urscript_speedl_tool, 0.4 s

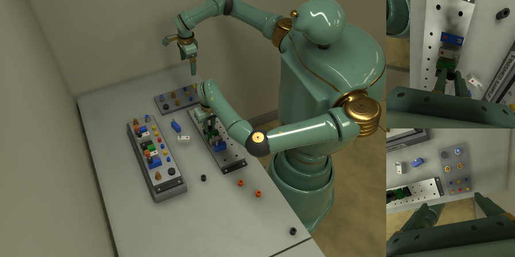R -69 888 1148, 0 100 0, -39 0 92, 110. L 13 1022 895, 0 100 0, -92 0 -39, 19. Camera 1920, -4 75 66, 100 5 0

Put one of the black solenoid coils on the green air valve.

speedl(in_tool([0.000, 0.000, 0.000, 0.00, 0.00, 0.00]), a=5) # right
rq_move(0) # right
speedl(in_tool([0.001, -0.001, 0.014, 0.00, 0.00, 0.00]), a=5) # left
rq_move(255) # left
